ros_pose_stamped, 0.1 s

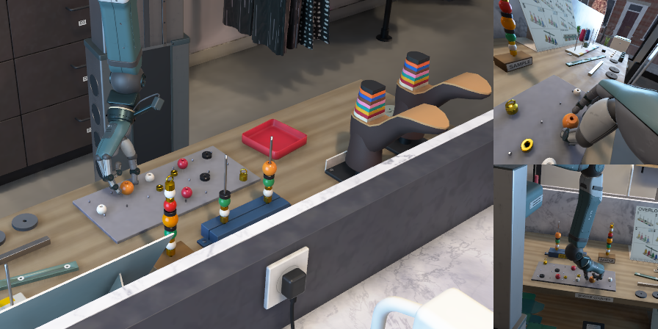R 428 -265 23, 41 15 -90, 34 -94 0, 20, tips 15 23 124, 15 71 125, 7 43 74. Base. Camera 1838 -828 1048, -72 44 -54, 50 86 4
pose: {position: {x: 0.4279, y: -0.2653, z: 0.0233}, orientation: {x: -0.960, y: -0.168, z: -0.220, w: 0.041}}
gripper: {position: 0.0196}
thumb: {thumb_x: 0.0154, thumb_y: 0.0226, thumb_z: 0.1239}
index: {index_x: 0.0151, index_y: 0.0710, index_z: 0.1251}
middle: {middle_x: 0.0067, middle_y: 0.0435, middle_z: 0.0739}
base: {forward: 0.0000, left: 0.0000, turn_left: 0.000}

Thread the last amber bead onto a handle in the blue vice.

pose: {position: {x: 0.4285, y: -0.2654, z: 0.0191}, orientation: {x: -0.960, y: -0.168, z: -0.220, w: 0.040}}
gripper: {position: 0.0152}
thumb: {thumb_x: 0.0154, thumb_y: 0.0256, thumb_z: 0.1239}
index: {index_x: 0.0151, index_y: 0.0670, index_z: 0.1251}
middle: {middle_x: 0.0067, middle_y: 0.0435, middle_z: 0.0732}
base: {forward: -0.0001, left: 0.0000, turn_left: 0.000}
